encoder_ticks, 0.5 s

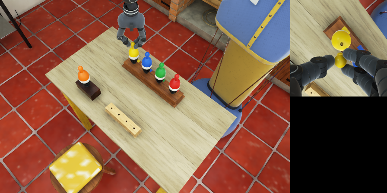R joints 123 51 -123 129 -73 11 18, 597 -291 216, 1 1 -100, -83 56 0, 12, tips 0 -18 177, 15 16 178, -15 16 178. Torso joints 734. Base. Camera 981 292 992, -30 -36 -88, -80 60 2
3449,2633,654,3514,1220,2178,2249,12,0,-18,177,15,16,178,-15,16,178,734,0,0,2048

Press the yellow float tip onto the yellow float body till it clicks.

3454,2653,650,3527,1207,2179,2241,0,0,-12,174,15,12,177,-15,11,177,735,0,0,2048
